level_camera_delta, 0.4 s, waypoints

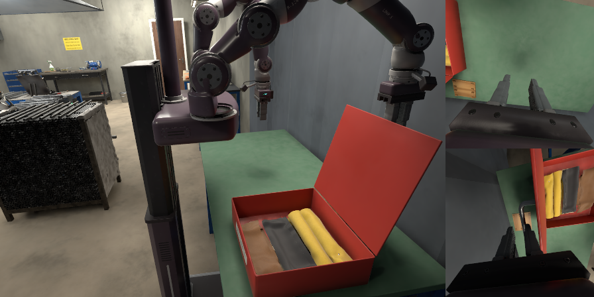R 466 240 661, 5 100 1, -99 5 -14, 22. L 161 323 1097, -1 100 1, -11 -1 99, 40. Base. Camera 631, -2 40 92, 100 4 0

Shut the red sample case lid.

R494499499 L500500500 B500500500
